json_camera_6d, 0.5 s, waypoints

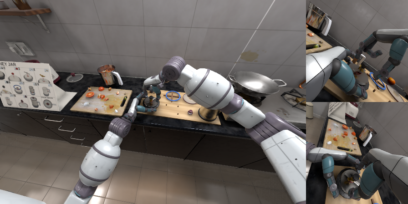R -8 -37 653, 1 68 73, -77 -46 44, 46, tips 23 12 153, 22 104 154, 9 54 93. L -17 10 684, 86 -9 51, 39 76 -52, 119, tips 23 -2 155, 38 -152 142, 7 -131 154. Base. Head 10 47. Camera 547, 0 -68 -73
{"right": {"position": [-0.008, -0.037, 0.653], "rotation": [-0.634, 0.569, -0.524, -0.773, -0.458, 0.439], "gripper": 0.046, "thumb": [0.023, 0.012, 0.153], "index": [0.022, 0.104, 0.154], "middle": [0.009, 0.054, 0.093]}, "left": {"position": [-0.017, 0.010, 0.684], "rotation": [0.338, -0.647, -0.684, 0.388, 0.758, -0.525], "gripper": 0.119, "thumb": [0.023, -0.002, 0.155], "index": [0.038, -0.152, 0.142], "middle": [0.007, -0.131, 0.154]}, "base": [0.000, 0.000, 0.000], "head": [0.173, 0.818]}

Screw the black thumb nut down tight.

{"right": {"position": [0.003, -0.030, 0.646], "rotation": [-0.493, 0.634, -0.596, -0.870, -0.360, 0.337], "gripper": 0.048, "thumb": [0.021, 0.011, 0.153], "index": [0.021, 0.104, 0.154], "middle": [0.009, 0.054, 0.093]}, "left": {"position": [-0.018, 0.010, 0.685], "rotation": [0.337, -0.650, -0.682, 0.389, 0.755, -0.527], "gripper": 0.104, "thumb": [0.021, -0.028, 0.155], "index": [0.037, -0.152, 0.142], "middle": [0.007, -0.107, 0.155]}, "base": [0.000, 0.000, 0.000], "head": [0.173, 0.817]}
